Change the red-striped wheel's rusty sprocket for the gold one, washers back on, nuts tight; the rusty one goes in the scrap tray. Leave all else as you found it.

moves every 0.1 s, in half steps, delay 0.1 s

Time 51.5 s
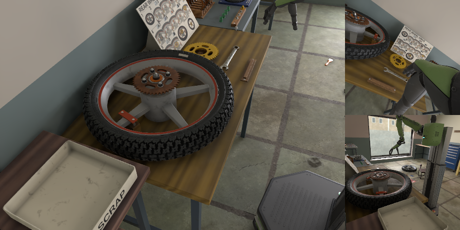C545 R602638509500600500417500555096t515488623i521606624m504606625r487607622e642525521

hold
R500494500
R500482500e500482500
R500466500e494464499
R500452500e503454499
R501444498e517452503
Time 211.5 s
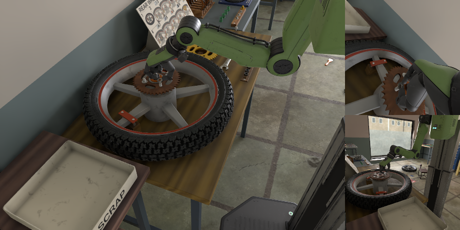C545 R482650445501600509403499525006t517531607i518561608m506544566r490542559e575620423

R521478511500506504500
R535482519502508504500
R549488530504512505500m500499501
R560496540505514503500
R569504548506514501500
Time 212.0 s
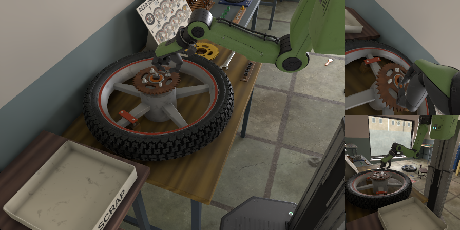C545 R491646450498599511406494533006t517531607i518561608m506544567r490541560e583620427

R577510554506516501500
R582516558506516501500
R584520561506516501500
R585524564506516499500
R585526564504516498500
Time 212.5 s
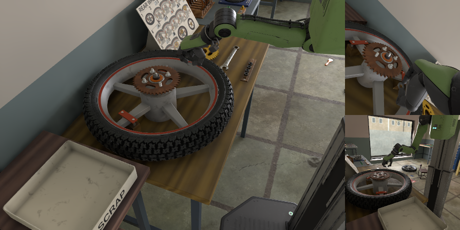C545 R512650465498599517411491546006t517531607i518561608m506543567r490541560e606614442

R583528563502516497500
R580530564500516496500
R579532565500514496500
R579534565498514496500
R578534564498514496500
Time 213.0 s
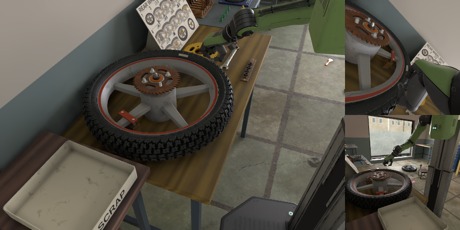C545 R534658482504598517418493557006t517531607i518561608m506543567r490541560e624596461

R578536564496514495500
R579538563496512495500
R579540563496512495500
R574540562495512497500
R574542562495512497500
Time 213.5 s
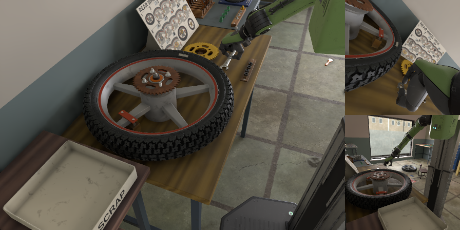C545 R558669501509599512426499567006t517531607i518561608m506543567r490541560e631577473

R575544561497510498500
R574546560497508498500t499501499i501496498
R570546555498508499500t499502498i501495497m500501499
R561544549500508500500r500501499
R549540539502506501500t500503498i501494497m500501498r500501498
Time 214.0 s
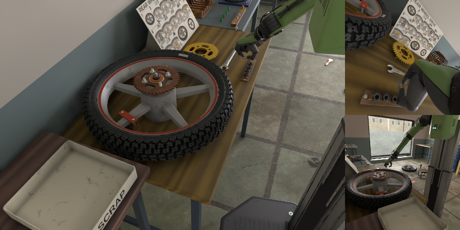C545 R575680514511599509431502573006t517531607i518561608m506544567r490541560e632577473

R539538531502506501500t500504498m500500497r500501497
R522534518i501493497m500500497
R507528507502504501500t500503498i501494497
R499522502t500501498i501496498
R497516501m500500502r500500501
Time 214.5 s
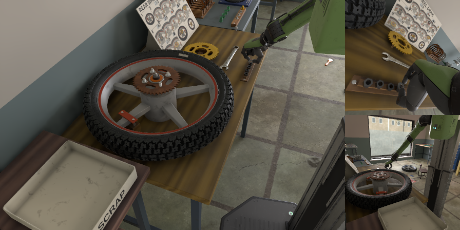C545 R583689520511599509434500576006t517531607i518561608m506544563r490543557e631585467

R497512501501500498500m500500503r500499502
R500508500t500501499i501497498m500500502
Rt500501500i500499499m500500499r500500499
R500500500t500499500i500501500m500500498
Rt500498500i500502500m500500498
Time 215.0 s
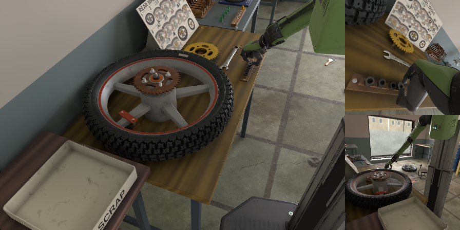C545 R582691520511599510435500576007t517531607i518561608m506544565r490542557e630588465

Rt500496501i500504500
Rt500496500i499507500m500499503r500499503
Ri499505500m500500506r500499505
Rm500500506r500498506
Rm500500506r500499506
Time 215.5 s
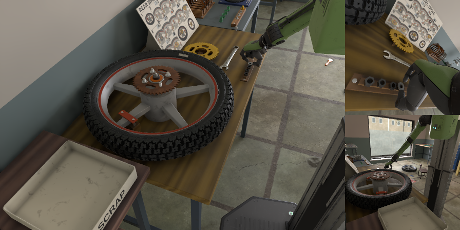C545 R582691520511599510435500576014t517526606i517567608m506544568r490541560e630588465

Rm500500505
Rr500500503
Rm500500502
hold
hold
R500490500501498498500t500502499i500498499
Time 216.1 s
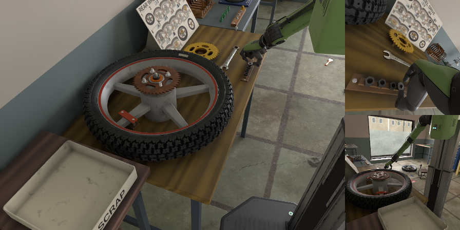C545 R582691520511599510435500576015t517526606i517568608m506544574r490540566e630588465

R500478500t500504499i500496498m500500498r500500498
R495468497501498498500t500501500i500498500m500500501r501500500
R488466493499498497500t500503499i500497499m500500499r500500499
R473460486502498497500t500499501i500501501m500500501r500500501
R460456480502498497500
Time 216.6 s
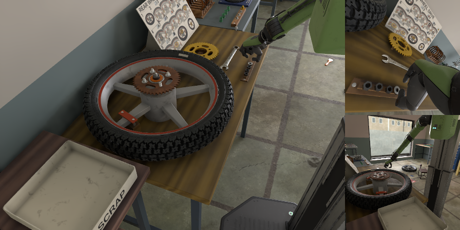C545 R580683519513599510433501574010t517530605i518564607m506544573r490540565e632581470

R447454472504496498500
R435452465504496500500
R425450461506496501500
R419450457506496501500
R415450455509494501500
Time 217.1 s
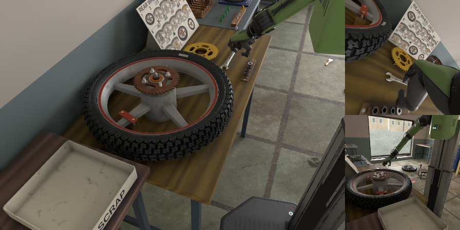C545 R564672511514598515431499572012t517528607i518566608m506544574r490540566e630576474

R413452454508494503500
R412456455508494503500
R411458457506492501500
R410460456505492503500
R410462456503492502500
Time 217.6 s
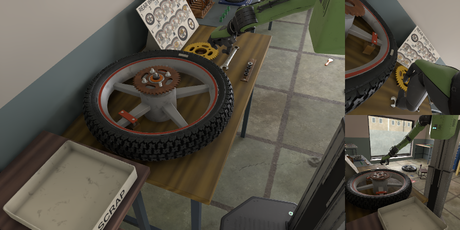C545 R541660500511597522427493568012t517528607i518566608m506544574r490540566e624587470

R408464455502490501500
R406466454500490500500
R403468455497490501500
R402470456496488500500
R402476456493488500500
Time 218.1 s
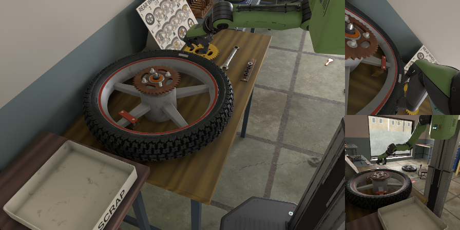C545 R515650488508597523421493561012t517528607i518566608m506544574r490540566e607605459

R403480455493488500500
R405484456490488501500
R410488459490488501500
R420498462491488499500
R428506465491488499500
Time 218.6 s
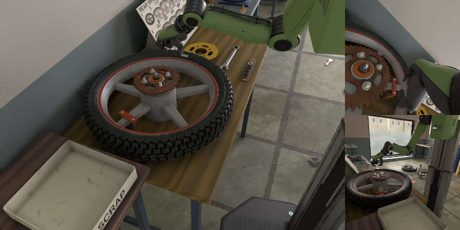C545 R488646476507599515414498552012t517528607i518566608m506544574r490540566e578614444

R439516469493490500500
R450524474493492503500
R466524479494494501500
R480520483496496502500
R492512490499498502500
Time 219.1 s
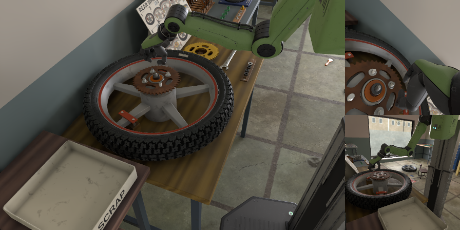C545 R477651469505599510411500546012t517528607i518566608m506544574r490540566e567614438

hold
hold
R500500500
R498502499
R495508492497500501500
R494516487496500502500
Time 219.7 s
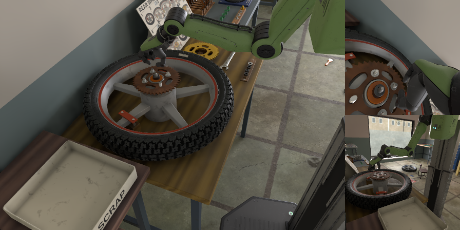C545 R476652469505599510411500545012t517528607i518566608m506544574r490540566e567614438

R494520487496500502500
R496522491497500501500
R499518494
R499514497
R500510500
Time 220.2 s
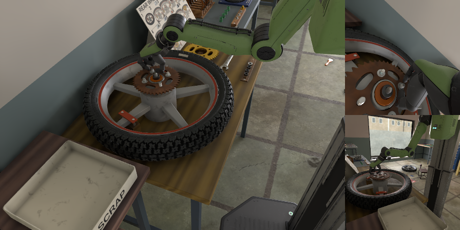C545 R475657466504600507411500545012t517528607i518566608m506544574r490540566e566615436

R501510498500500500500
R501510498
hold
hold
Rt501505500i500496501
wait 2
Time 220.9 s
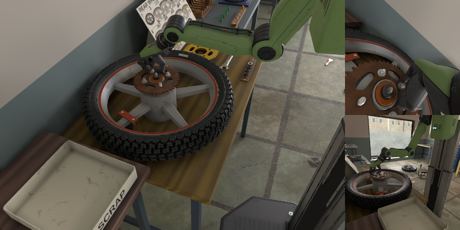C545 R475658466503600507411499545011t517529606i518565607m506544574r490540566e566615435

Rt500498500i500496501
Ri500496501
Rt500499500i500500501
Rt500503499i500500499m500500499r500500499
Rt501506498i501498499m500500497r500500497
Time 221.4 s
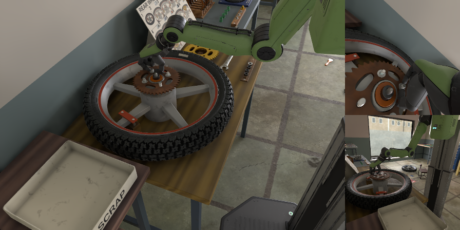C545 R474658466503600507411499545008t517529606i518560607m506544574r490540566e566615435

hold
Ri501495499m500500497r500500497
Rm500500497r500500497
Rt500504498m500500497
Rm500500497r500500497
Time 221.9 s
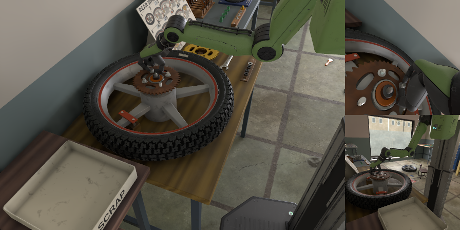C545 R475658466503600507411499545007t518531606i518562607m506544570r490540562e567615435

hold
Rm500500497r500501497
hold
Rm500500497r500501498
R502508501
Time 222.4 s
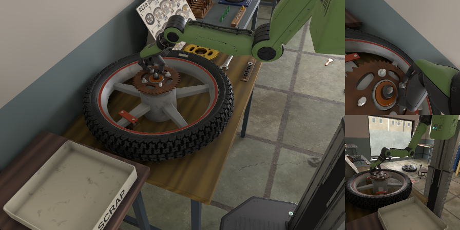C545 R475658466503600507411499545007t518531606i518562607m506544565r490541557e567615435

R500504500m500501498r500501499
R500500500
R500496500
R500492500
R500490500
R500488500
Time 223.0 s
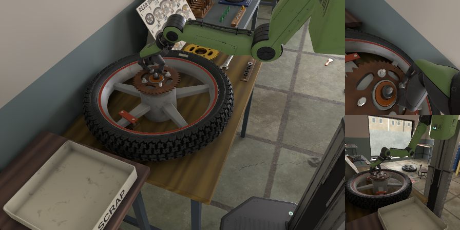C545 R475657466504600507411500545007t518531606i518562608m506545563r490542556e566615435

R500490500
R500490500
R500488500
R500482500500502500500
R500478500497506501500
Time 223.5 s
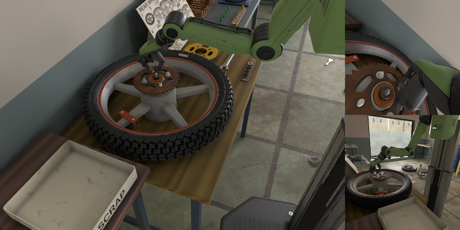C545 R475654466504600508411500545007t518531606i518562608m506545563r490542556e566615436

R504476500496510502500
R508476503495512504500
R519480507496516507500
R533482511496518510500
R549488516497522512500
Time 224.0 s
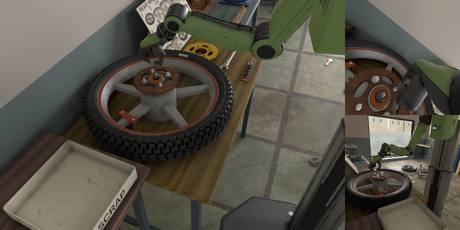C545 R477648467501600504415499553007t518531606i518562608m506545563r490542556e568615437

R562494522496524514500
R572502528497526517500
R580508531497524520500
R587514535495524523500i501494497r500501499
R592520538491526525500
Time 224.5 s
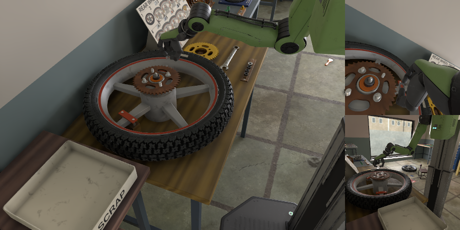C545 R493647473487599502430489570007t518532606i518562608m506545563r490542556e589615445

R594524542487524525500
R593526543483520524500
R594530546476516523500
R593534548471514520500
R591534547469508516500
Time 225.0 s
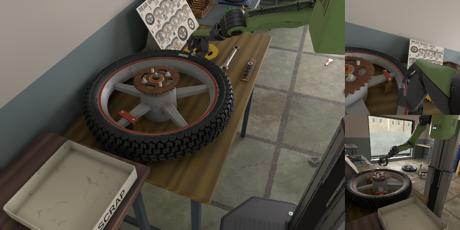C545 R517653483465594494448486584007t518531606i518562608m506545563r490543555e620598462

R590536548467504512500
R588540547471500505500
R587542546480496497500
R588542545495494490500
R587542542510490480500
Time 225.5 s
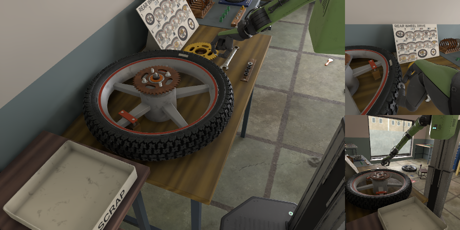C545 R543665496459586471450505586007t518531606i518562608m506545563r490543555e630574476

R588544540520488475500
R586546539524486473500
R586550539526488474500
R584552540526488474500
R573552534525488475500
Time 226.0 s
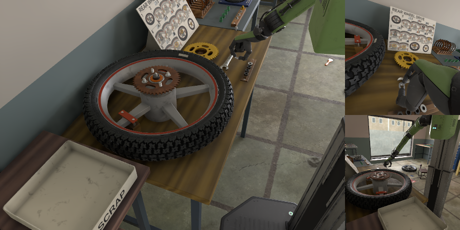C545 R565676507480596483442503582007t518531606i518562608m506545563r490543555e633574474

R559546527524488473500
R536540518522490476500
R516532508516492482500
R503524502509496489500
R500518500506498494500
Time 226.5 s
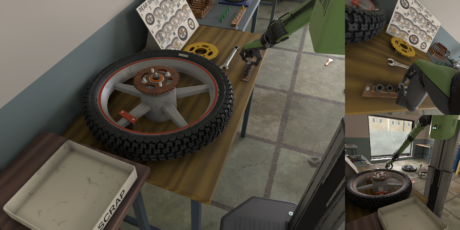C545 R579688514502600501435500576007t518531606i518562608m506545563r490543555e633584467

R500514500
R500510500501500498500t500503499
R498504499501500498500t500502499i501497498
R498502499t500500499i500500501
Rt500499499i500502500
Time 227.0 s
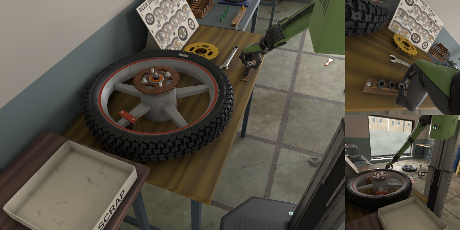C545 R580691514505600504434500575007t518531607i518562608m506545563r490543555e632588465

Rt500497500i499503500
Rt500495501i500505500
Ri499504500m500499505r500498504
Rm500498507r500497506
Rm500499509r500498508
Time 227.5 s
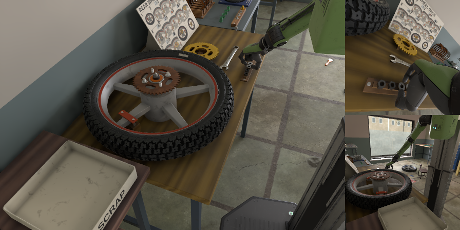C545 R579691514505600504434500575014t518527607i518566608m506544564r490543556e631588465

Rm500500506
Rm500501504r500500504
Rt499500500
Rr500500502
Rm500500501
hold
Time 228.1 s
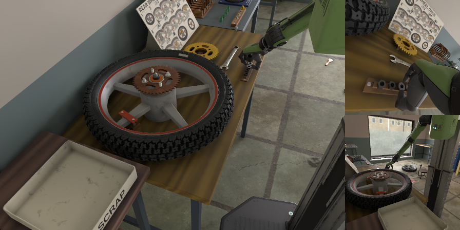C545 R579691514505600504434500575014t517526607i517567608m506544574r490541566e631588465

hold
R500488500500502500500t500502499i500498499
R500476500498504499500t501505498i501496498m500500498r500500498
R493464496498506499500t500502500i500499500m499500500r500499500
R484454488494508501500
R464440475492510505500t500498501m500500501r500500501
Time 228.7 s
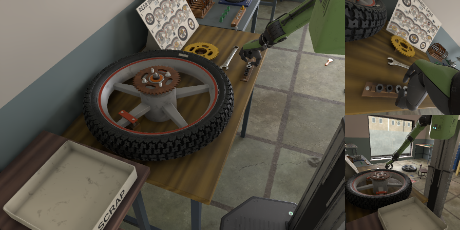C545 R578686513506600503437501577010t517529606i518565607m506543573r490540565e633583467

R445430464492514509500
R432428458489520514500
R428432453488524519500
R426438452490520520500
R424440451494514517500
